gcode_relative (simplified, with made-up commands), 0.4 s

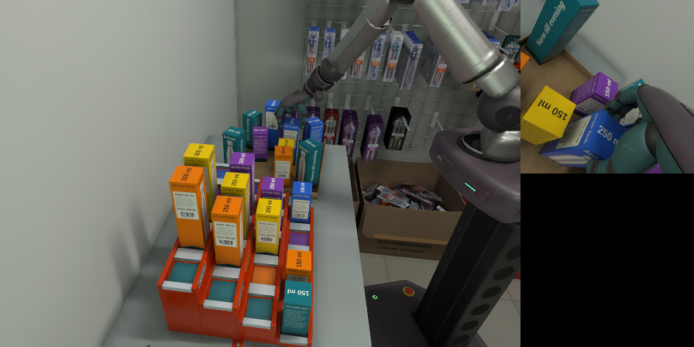R 423 -436 156, -5 -13 -99, 92 -40 0, 54, tips 15 10 125, 23 80 126, 6 78 125, -10 41 66, -22 40 59. Base. Camera 731 596 721, -16 -80 -59, -98 18 1

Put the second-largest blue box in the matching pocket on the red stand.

G91 G1 X0.1 Y-0.3 Z0.6 A0.0 B0.0 C0.0 S35.5
M100 (thumb) 0.0 0.3 0.0
M100 (index) 0.0 -4.6 0.0
M100 (middle) 0.0 -0.5 -0.4
